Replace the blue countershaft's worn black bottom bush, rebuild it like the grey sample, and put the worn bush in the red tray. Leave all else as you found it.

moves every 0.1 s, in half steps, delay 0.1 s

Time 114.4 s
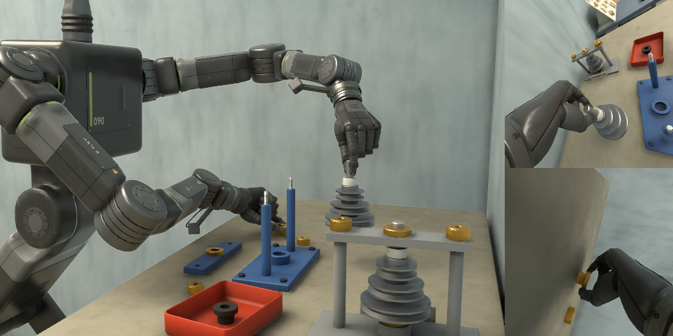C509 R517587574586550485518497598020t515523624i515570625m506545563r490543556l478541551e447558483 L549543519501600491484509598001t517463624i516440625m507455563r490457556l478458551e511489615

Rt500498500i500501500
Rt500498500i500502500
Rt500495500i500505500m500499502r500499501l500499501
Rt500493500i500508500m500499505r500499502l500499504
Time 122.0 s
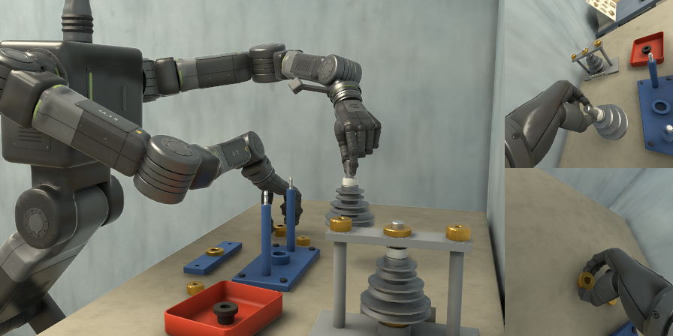C509 R517587574503600501583497556032t515522625i524569626m506570626r490540566l479539560e463538487 L549543519501600491484509598001t517463624i516440625m507455563r490457556l478458551e511489616

Rt501513497i499496498m500496498r500500497l500500497
Rt501513497i499494499m500494498r500500497
Rt501513497i499492499m500493498r500500497l501500497
Rt501513497m500492498r500500497
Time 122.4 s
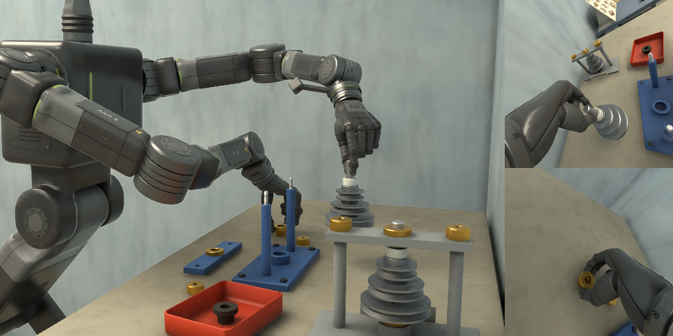C509 R517587574502600501583497556031t515525624i524570625m506571625r490540563l479539557e463538487 L549544519501600491484509598001t517463624i516440625m507455563r490457556l478458551e511489616

Rr500500497l501501498
Rr500500497l500500498
hold
Rr500501497l500500498
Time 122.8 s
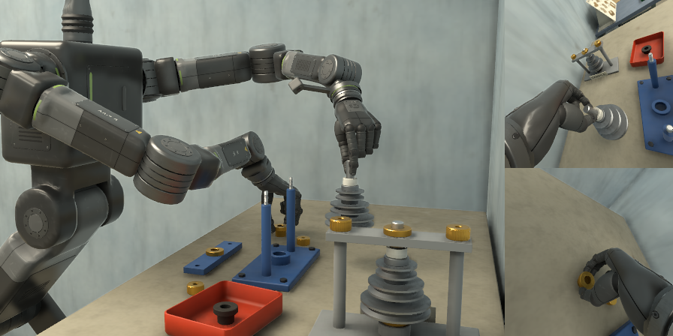C509 R517587574502600501583497556030t515524624i524569625m506570625r490540560l479540554e463538487 L549544519501600491484509598001t517463624i516440625m507455563r490457556l478458551e511489616

hold
hold
R496488499r499501499l500501499
R496478499
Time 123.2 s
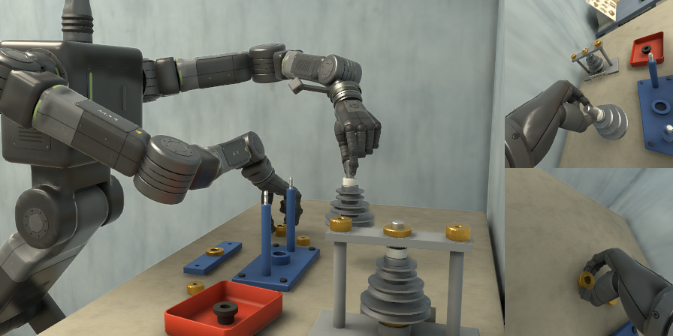C509 R517587574502600501583497556030t515524624i524569625m506570625r490541557l479540552e463538487 L549544519501600491484509598001t517463624i516440625m507455563r490457556l478458551e511489616

R498470500
R498468500r500502499l500501499
R496474499
hold
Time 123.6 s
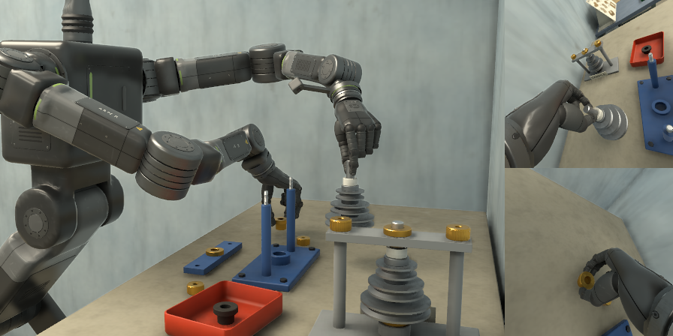C509 R517581574503600502583497556030t515524624i524569625m506570625r490543556l478541551e464536486 L549544519501600491484509598001t517463624i516440625m507455563r490457556l478458551e511489616

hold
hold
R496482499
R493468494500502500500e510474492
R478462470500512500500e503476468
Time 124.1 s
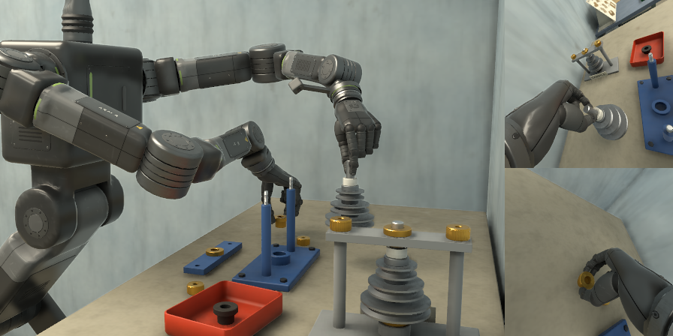C509 R517581574502600501583497556030t515524624i524569625m506570625r490543556l478541551e464535486 L549544519501600491484509598001t517463624i516440625m507455563r490457556l478458551e511489616

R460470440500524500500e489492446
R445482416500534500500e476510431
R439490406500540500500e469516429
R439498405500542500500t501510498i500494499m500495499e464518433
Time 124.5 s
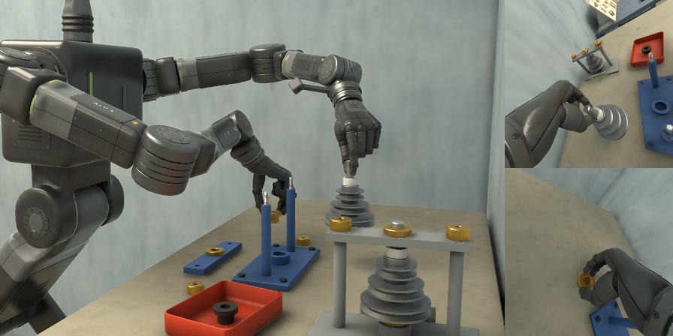C509 R511575564503600501590497544021t516530623i523566625m506566624r490543556l478541551e463533477 L549544519501600491484509598001t517463624i516440625m507455563r490457556l478458551e511489615

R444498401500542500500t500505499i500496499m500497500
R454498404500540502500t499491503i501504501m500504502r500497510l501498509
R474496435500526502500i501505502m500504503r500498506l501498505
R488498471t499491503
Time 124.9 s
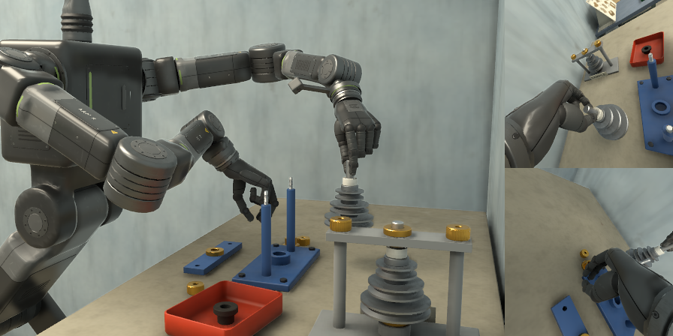C509 R501575545503600501598497517009t516537621i523561624m506562623r490542558l478541553e455537464 L549544519501600491484509598001t517463624i516440625m507455563r490457556l478458551e511489616

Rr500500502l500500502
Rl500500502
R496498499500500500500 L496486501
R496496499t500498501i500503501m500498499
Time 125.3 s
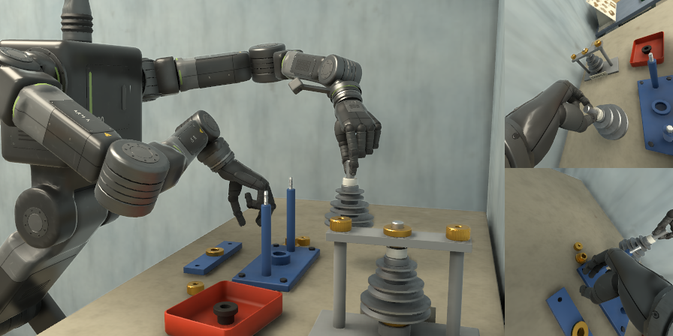C509 R500575541503600501599497513022t515528624i524565625m506566626r490540564l479539558e453537461 L549544519501600491484509598001t517463624i516440625m507455563r490457556l478458551e511489616

Rt499488502i498515503m499488490
Rt500474502i497525502m499481473
Rt500468499i493531498m500480462r500500501l500500501
Rt501475497i495525496m501493464
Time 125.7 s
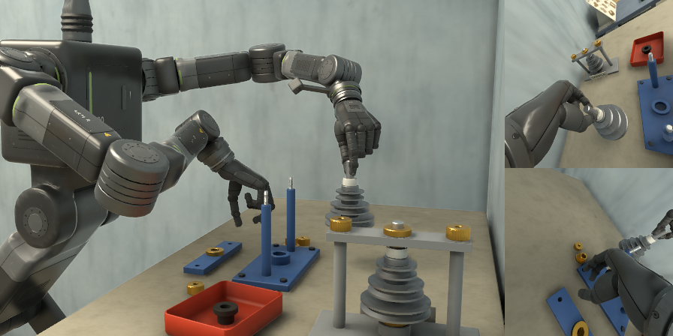C509 R500574541503600501599497513036t514516627i522580628m505552613r490540564l478539558e453537461 L549544519501600491484509598001t517463624i516440625m507455563r490457556l478458551e511489616

Rt501484496i495515496m501498480r500500501
Rt500492498m501499492r500500501
Ri498502499m500499495
Rt500504501i499499500
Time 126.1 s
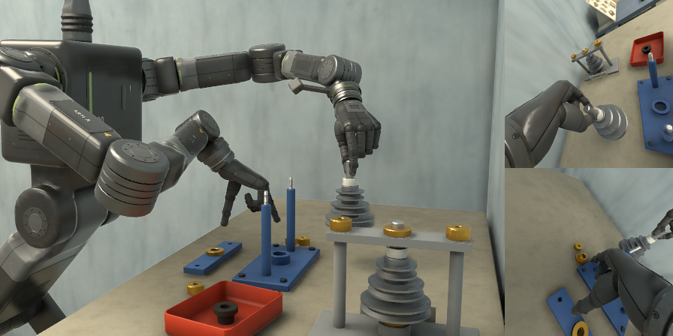C509 R500574541503600501599497513070t515489623i516605624m506543578r490540566l478539559e453537461 L549544519501600491484509598001t517463624i516440625m507455563r490457556l478458551e511489616

R500498502496500499500t500511501i499493501
R503498507492500498500t500513501i500488502
R510498512486500497500t500512500i500485501
R515500518479500495500t500511500i500487500
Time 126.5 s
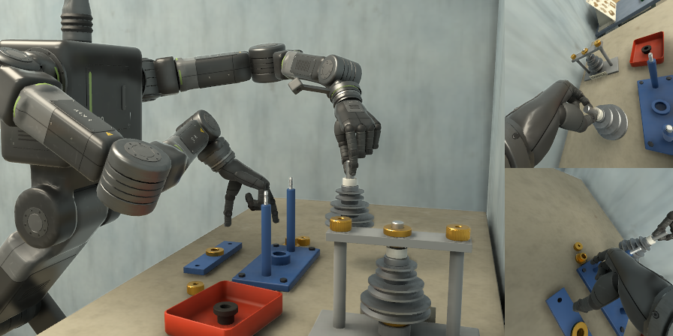C509 R500575542503600499599497513057t515499625i515598625m506543574r490540566l478539559e454537463 L549544519501600491484509598001t517463624i516440625m507455563r490457556l478458551e511489616

R520502523470500495500t500512500i500489500
R523502528466500497500t500513500i500488500
R526502528462500496500t500511500i500488500
R529504527461498493500t500500499i500498500
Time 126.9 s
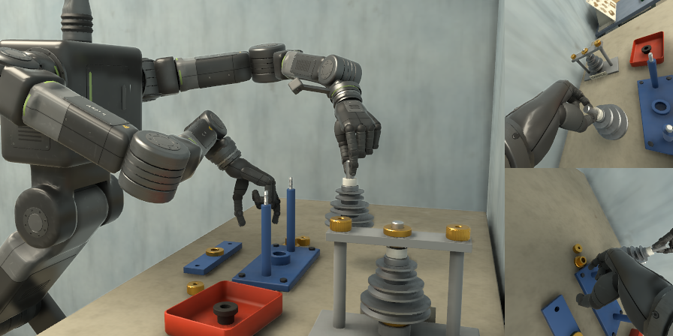C509 R505575546505597477599498513031t515515625i515579626m506543574r490540566l478539559e463533478 L549544519501600491484509598001t517463624i516440625m507455563r490457556l478458551e511489616

R532506523461498493500t500505499i500494499m500500499r500500499l501500499
R533508518461500493500t499500500i500496500m500501500r500499500l501500500e516496575
R535512510462500494500t500503500i500496500r500500501e505510571
R534516505462498494500m500500501r500500501e498518565
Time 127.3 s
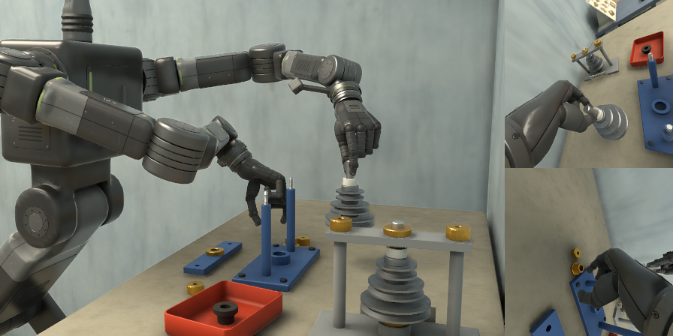C509 R512577549509589455599498514024t515519624i515573625m506543573r490540566l479539559e467530490 L549544519501600491484509598001t517463624i516440625m507455563r490457556l478458551e511489616

R534514502465498492500t501508499i501493499m500500499r500501498l500500499e495516558
R529512500471498493500t500502500i500499500m500500501r500500499l500499500e493520550
R523508499477500495500t500504500i500496500m501500500e490518537
R515506497484500497500t499498501i499503501m500500501r500500501l500500501e492514527
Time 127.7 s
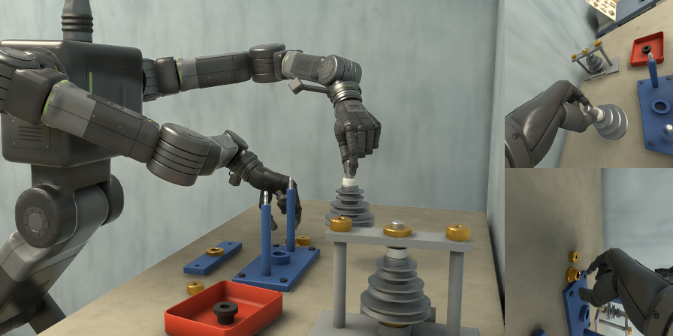C509 R519579549512575435599498516018t516523624i516569625m506544573r490540565l479539559e466534501 L549544519501600491484509598001t517463624i516440625m507455563r490457556l478458551e511489616

R506502499490500498500e495508515
Rt500498500i500503500
hold
hold
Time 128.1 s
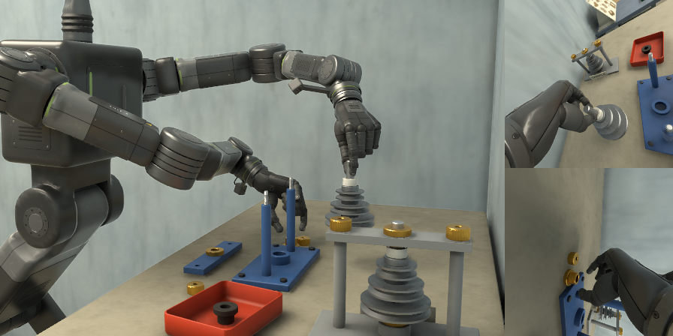C509 R522581549513569429599498516021t515522624i515572626m506544574r490540566l479539560e465536505 L549544519501600491484509598001t517463624i516440625m507455563r490457556l478458551e511489615

hold
R497506497
R497518497e489518502
R497522497e485526503
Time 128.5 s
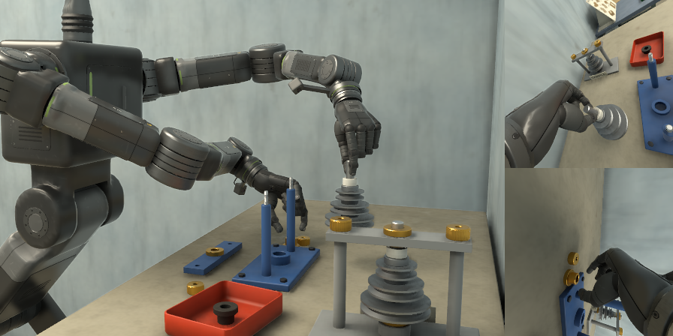C509 R522581549513569429599498516022t515521624i515573626m506544574r490540566l479539560e465536505 L549544519501600491484509598001t517463624i516440625m507455563r490457556l478458551e511489616

R496520499e485524505
R496516499e487520505
R496514499e489518504
R498508500
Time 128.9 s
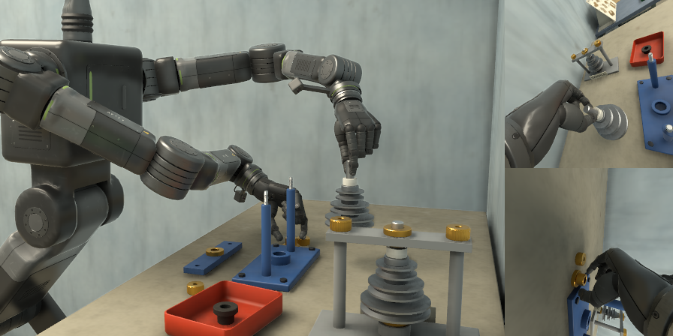C509 R521586548513569429599498516022t515521624i515573626m506544574r490540566l479539560e462541506 L549544519501600491484509598001t517463624i516440625m507455563r490457556l478458551e511489616

hold
hold
Rt500503500i500497500
Rt500505500i500495500
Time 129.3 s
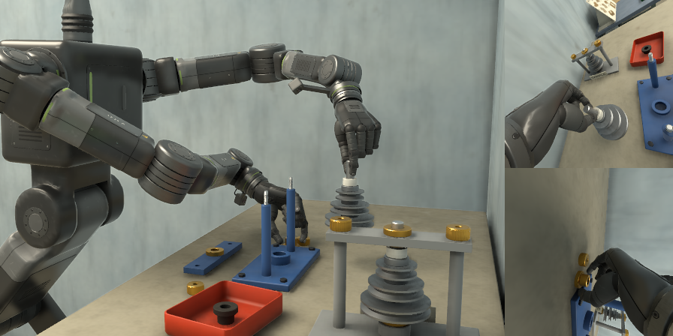C509 R522587549513569429599498516022t515521624i515573626m506544574r490540566l479539560e461542506 L549544519501600491484509598001t517463624i516440625m507455563r490457556l478458551e511489616

Ri500495500e494510501
R496498499t500504500i500495500
Rt500503500i500495500
Rt500503500
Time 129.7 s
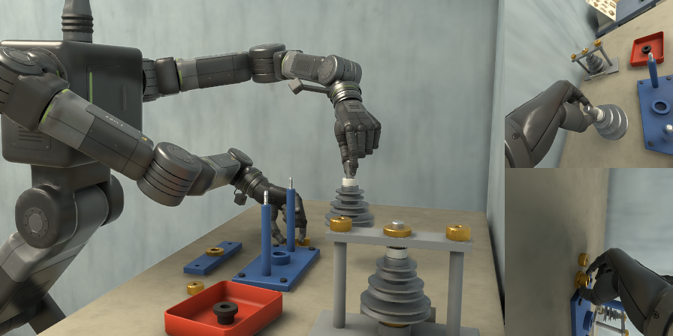C509 R522587549513569429599498516013t515527624i516567626m506544574r490540566l479539560e460544506 L549544519501600491484509598001t517463624i516440625m507455563r490457556l478458551e511489616

Rt500499500i500498499
Rt501517495i502482494m500500498r500500499l500500499
Rt504533486i506467484m500500497r500500497l500500497
Rt506545476i509459475m500500497l501500497
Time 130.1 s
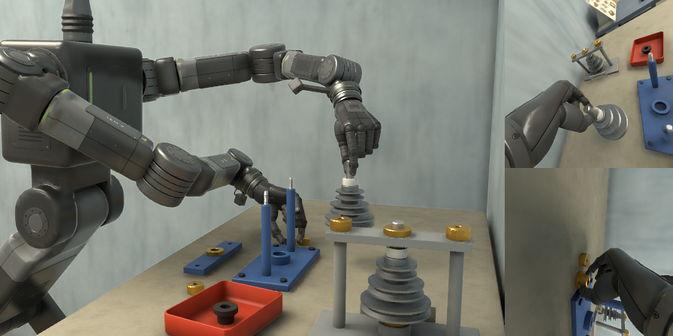C509 R522587549513569429599498516011t515528624i516564625m506544574r490540566l479539559e460544506 L549544519501600491484509598001t517463624i516440625m507455563r490457556l478458551e511489616

Rm500500497r500500497
Ri509459476m500500497r500500497l501501498
Rt505539480i508461478m500500497l501500498e493508503
Rt504535484i507463482m500500497r500500497l500500498
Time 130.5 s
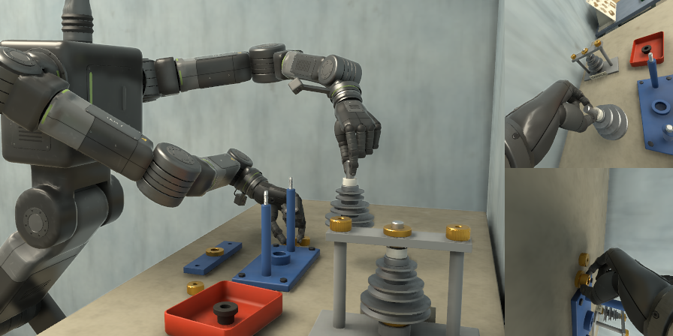C509 R522587549513569429599498516008t515531623i515564625m506544570r490540562l479539556e460544506 L549544519501600491484509598001t517463624i516440625m507455563r490457556l478458551e511489616

R496496499t503530487i506467485m500500497l500500498
Rt503526490i505471488m500500497r500501497l500500498
Rt502522492i504476490m500500497l500501498
Rt501519494i503480493m500500497r500501498l500501498
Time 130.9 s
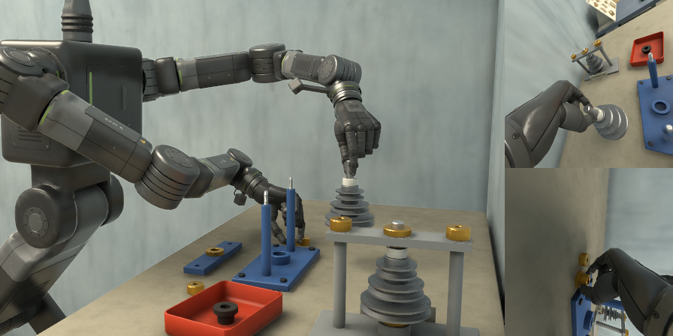C509 R521587549513569429599498516009t515530624i516563625m506544566r490540559l479540553e460545507 L549544519501600491484509598001t517463624i516440625m507455563r490457556l478458551e511489616

Rt501516495i502483494m500501498r499501498
Rt502518495i501482494l500501499
R496494499t503521493i503479493r500501499
R496488499t503525491i504477491r500502499
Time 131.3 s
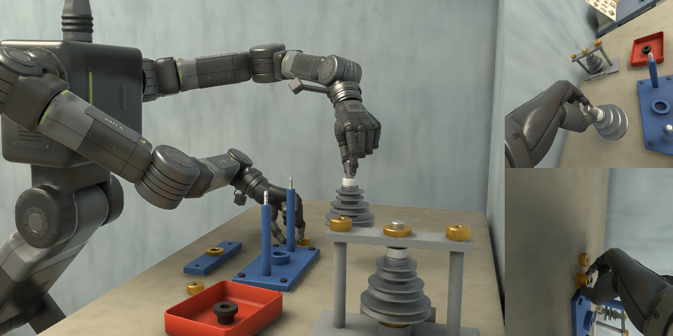C509 R522587549513569429599498516010t515529624i515563625m506545563r490542556l478541551e460545507 L549544519501600491484509598001t517463624i516440625m507455563r490457556l478458551e511489616

R496482501t503524491
R493478503502498498500t502522492i504478491
R488480508506498499500t502521493i504479492
R482484508510496502500
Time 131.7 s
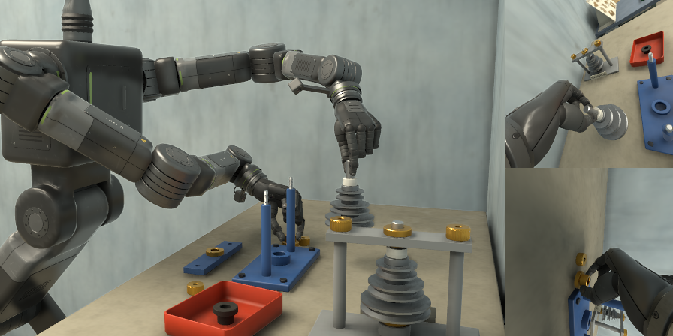C509 R521585549513570429599497516010t515529624i515563625m506545563r490543556l478541551e460544506 L549544519501600491484509598001t517463624i516440625m507455563r490457556l478458551e511489616

R477490513516494503500
R472492514521492505500t502522492
R465494519527490506500
R460494524533490509500t503523492i503478492
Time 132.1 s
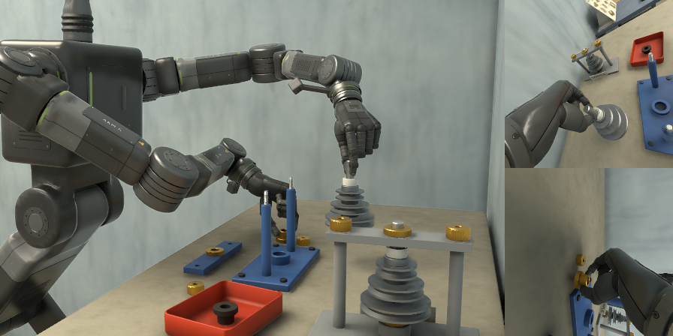C509 R518584552515577437598498520010t515529624i517563625m506545563r490543556l478541551e459546503 L549544519501600491484509598001t517463624i516440625m507455563r490457556l478458551e511489616

R459494526535488510500t503524492i503477491e489514465
R461492526537488508500e499496457
R466494525537488510500t504525491i501476490e507484450
R470496522538488513500e504488454
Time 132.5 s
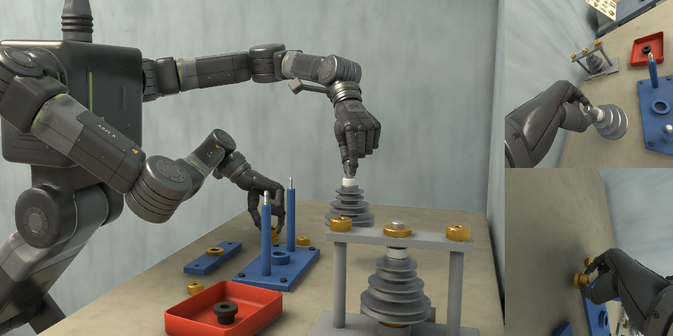C509 R510583558514590458596498527010t514529624i519563625m506545563r490543556l478541551e457548495 L549544519501600491484509598001t517463624i516440625m507455563r490457556l478458551e511489616

R475496521538490513500t505526490i500475489e502486453
R479496520538490513500t506528489i499473487e505480452
R481496520538490515500t507530488i499470486e502482455
R482498518538490515500t509535484i500465482e490502461
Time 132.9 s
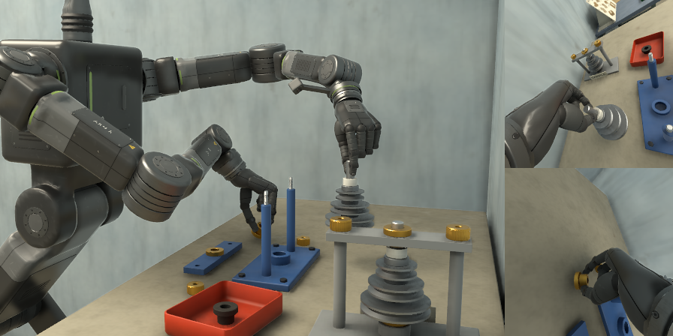C509 R505584564507599487594498535009t513530623i521563625m506545563r490543556l478541551e458544484 L549544519501600491484509598001t517463624i516440625m507455563r490457556l478458551e511489616

R484496517538492515500i503467483
R485498513538492515500t507530487i505472487
R488498510538492515500t504525491i504478491
R492498507535492516500t501520493i503481493
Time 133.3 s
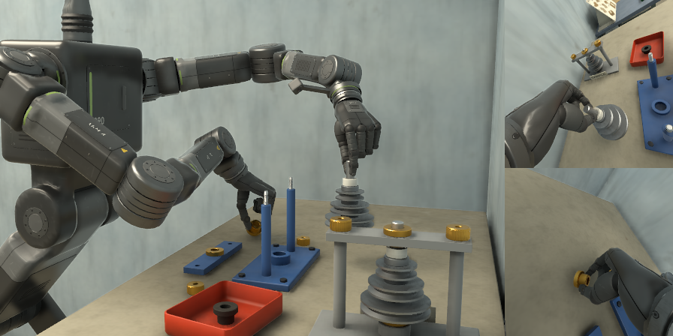C509 R502584568498599510592498539009t519529624i515563625m506545563r490543556l478541551e455547479 L549544519501600491484509598001t517463624i516440625m507455563r490457556l478458551e511489616

R495500503537494517500t499518494i503483494
R498500500537494517500t498516495i502484495
R497502495537494518500
R499500496537494518500t499519494i503482494
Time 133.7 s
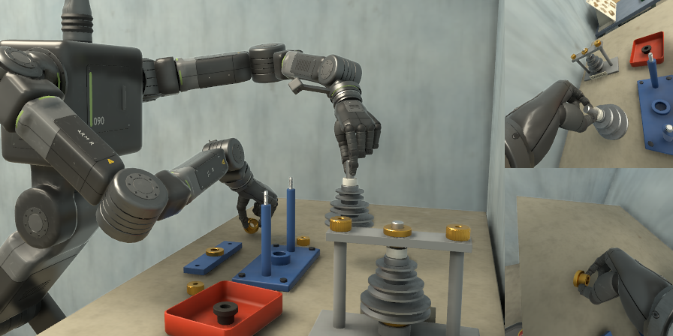C509 R501584570486593534590498543010t519529624i515563625m506545563r490543556l478541551e449551473 L549544519501600491484509598001t517463624i516440625m507455563r490457556l478458551e511489616

R498502498535494518500t500518495
R498502498533494516500t500519494
R499502496531494515500i503480493
R499500496526496512500i503481493
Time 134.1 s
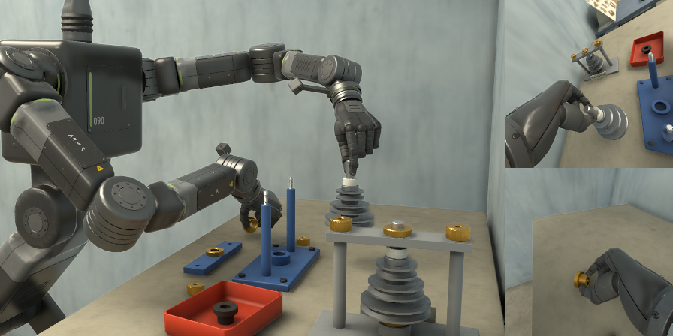C509 R501585570473580554588498547010t517529624i515564625m506545563r490543556l478541551e445554470 L549544519501600491484509598001t517463624i516440625m507455563r490457556l478458551e511489616

R498498498521498509500
R496498499515498507500
R496498499509498504500
R496496501
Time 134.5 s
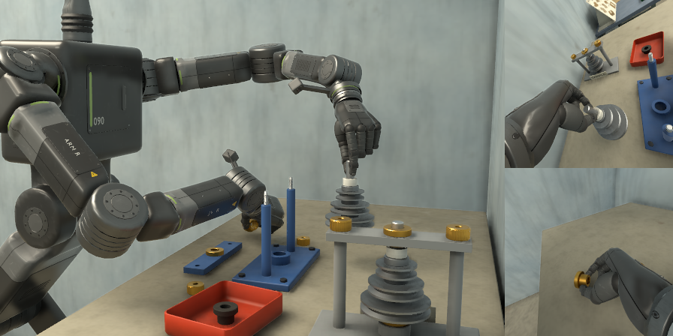C509 R501585570466568565587497548010t516529624i515563625m506545563r490543556l478541551e442556470 L549544519501600491484509598001t517463624i516440625m507455563r490457556l478458551e511489616

R496496501t502520493i504480493
hold
hold
R496504499
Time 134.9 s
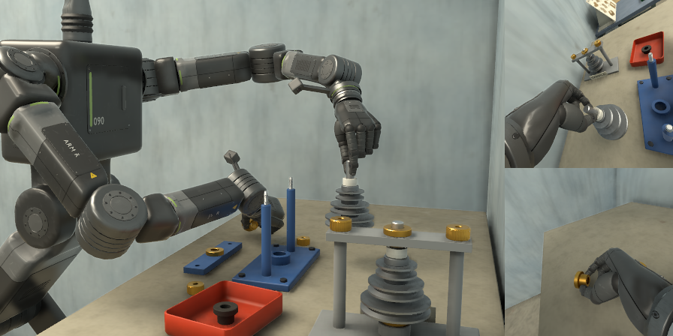C509 R501585570465567566587497549010t515529624i517564625m506545563r490543556l478541551e442557470 L549544519501600491484509598001t517463624i516440625m507455563r490457556l478458551e511489616

R496510499t503522492i502478491
R496512499t503523492i502476491
R496508499498500500500t503524491i502476490
R496504499497500497500t503523492
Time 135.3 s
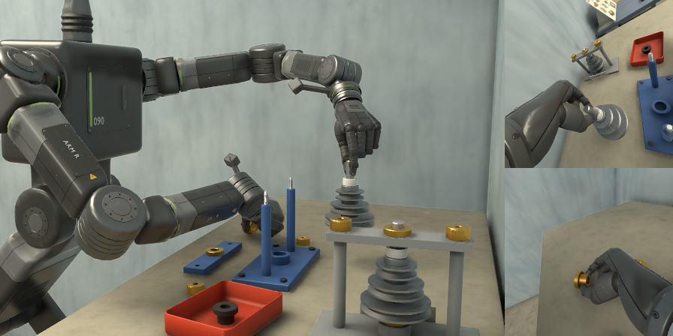C509 R501587570465567565587497549010t515529624i515563625m506545563r490543556l478541551e442558470 L549544519501600491484509598001t517463624i516440625m507455563r490457556l478458551e511489616

R496502501497500497500t502517495i503483494
Rt501506499i501494499
R496500499t500499500i500501500
Ri500501500
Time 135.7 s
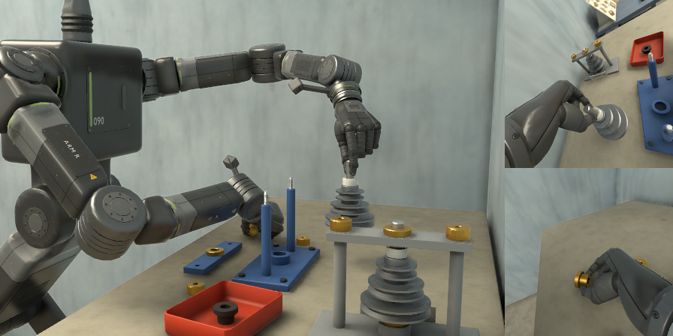C509 R501588570466569564587497549011t515529624i515564625m506545563r490543556l478541551e442557470 L549544519501600491484509598001t517463624i516440625m507455563r490457556l478458551e511489616

Rt500499500i500502500
Rt500498500i500502500
Rt500495500i500506500m500500502r500499501l500499501
Rt500490500i500511500m500500504r500499502l500499504
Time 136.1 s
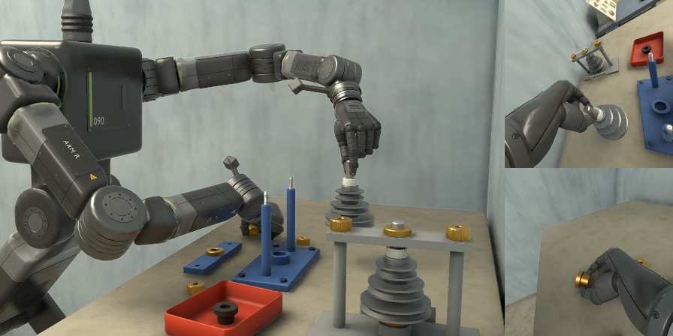C509 R501588570466569564587497549014t515526624i515566625m506545563r490543556l478541551e442557470 L549544519501600491484509598001t517463624i516440625m507455563r490457556l478458551e511489616

Rt500490500i500511500m500500506r500498506l500499503
Rm500500506r500499504l501499506
Rm500500506r500497504l501499504
Rm500499505r500498503l501499504
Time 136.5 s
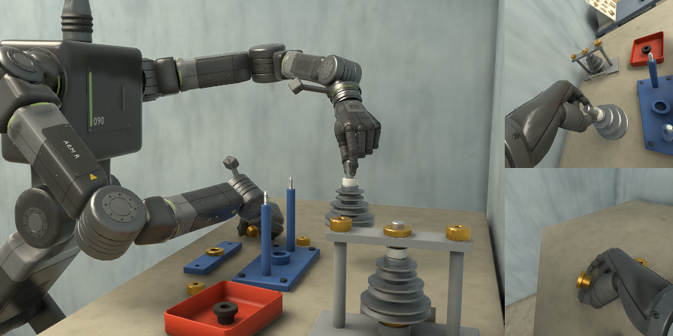C509 R501588570466569564587497549030t515516624i515578626m506545569r490541561l478540555e442557470 L549544519501600491484509598001t517463624i516440625m507455563r490457556l478458551e511489616

Rr500499503l500500502
hold
Rr500500502
Rr500501502
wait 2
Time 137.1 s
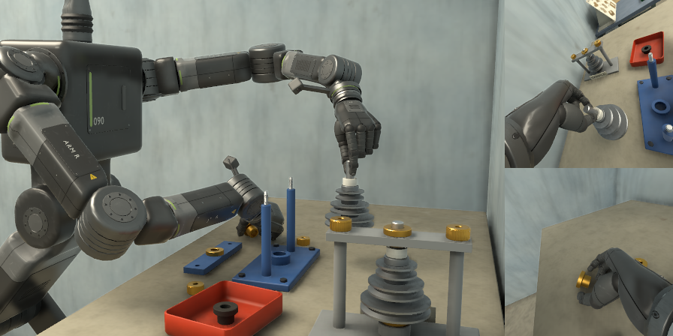C509 R501588570466569564587497549031t515515624i515579625m506544574r490540566l478539559e442557470 L549544519501600491484509598001t517463624i516440625m507455563r490457556l478458551e511489616

R496496499498500500500e507492497
R496490501493500496500
R496482501486500491500
R495476505476500487500
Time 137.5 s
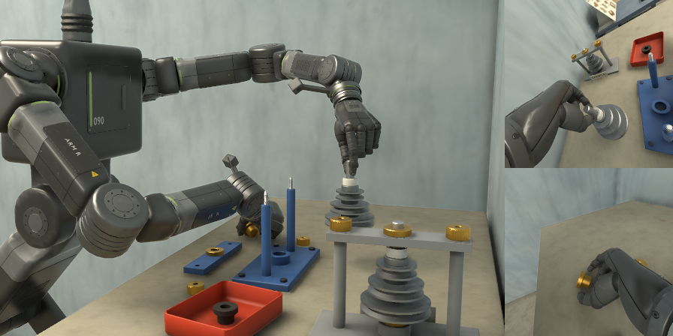C509 R501587570468573561587498549031t515515624i515579625m506544574r490540566l478539559e443555470 L549544519501600491484509598001t517463624i516440625m507455563r490457556l478458551e511489616

R493474505469502483500
R492478508466502480500
R492486508464502478500
R492488508464500478500
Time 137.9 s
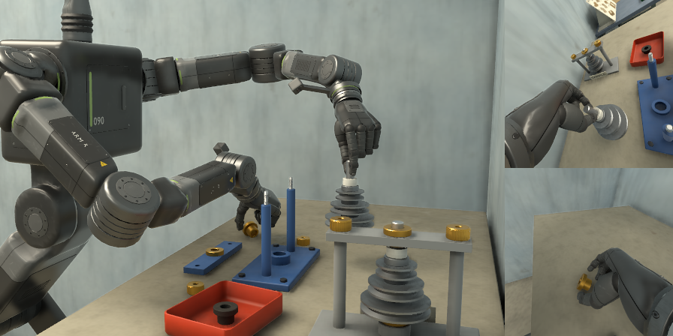C509 R501584571477586546587498549031t515515624i515579625m506544574r490540566l478539559e447552470 L549544519501600491484509598001t517463624i516440625m507455563r490457556l478458551e511489616

R492488508464500480500
R492490508464500480500
R492490510464502480500
R490492510464502480500
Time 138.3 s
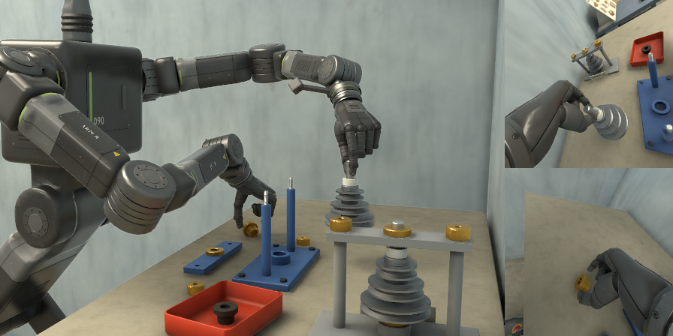C509 R500583572490597522587497549031t515515624i515579625m506544574r490540566l478539559e453548475 L549544519501600491484509598001t517463624i516440625m507455563r490457556l478458551e511489616

R490492510464500480500
R490494510464500480500
R492492510464500480500
R492494510464502480500
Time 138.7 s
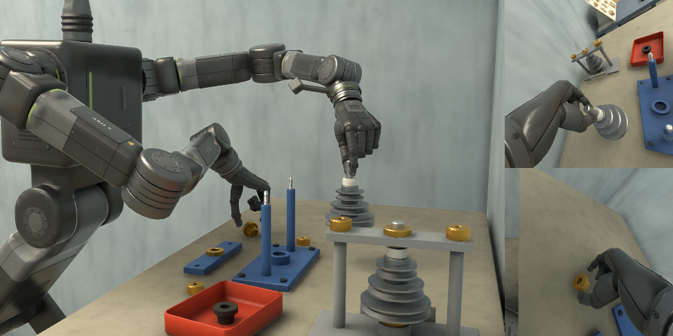C509 R500582573504600497587498549031t515515624i515579625m506544574r490540566l478539559e459544483 L549544519501600491484509598001t517463624i516440625m507455563r490457556l478458551e511489616

R492494508464502480500e516484555
R490494508464500480500e503506558
R490494508466500480500e491522557
R490496508473500484500e489522551
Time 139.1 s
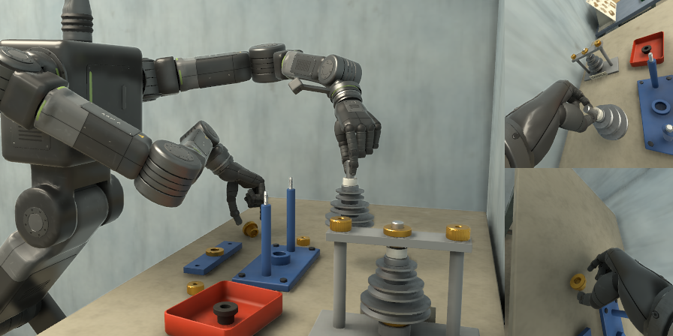C509 R499581574518595473587498549031t515515624i515579625m506544574r490540566l478539559e462541494 L549544519501600491484509598001t517463624i516440625m507455563r490457556l478458551e511489616

R493496505480500487500e492512537
R496498501489500493500
R496498499
hold
